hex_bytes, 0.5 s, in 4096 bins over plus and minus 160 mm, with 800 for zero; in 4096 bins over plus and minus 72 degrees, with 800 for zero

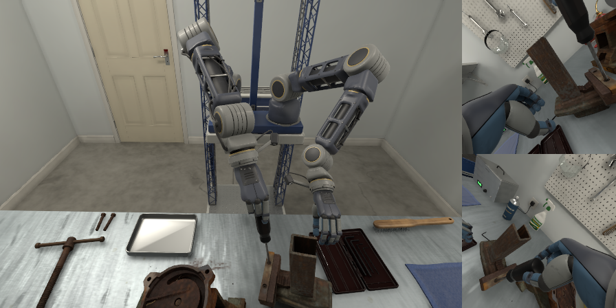R 71 413 365, 20 98 -4, 14 -7 -99, 14, tips 14 21 104, 13 58 105, 5 38 53, -9 36 47. L 237 536 395, -8 90 -42, -8 42 91, 30, tips 13 -18 105, 18 -61 105, 3 -60 105, -10 -61 102. Camera 667, 0 57 82, 100 0 0

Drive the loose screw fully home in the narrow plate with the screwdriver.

7DB80B7F67DD7EFDB0FFD7ED7FF80180080080080080080080080080080B8038048008008009FA800800800800800800800800800800800800
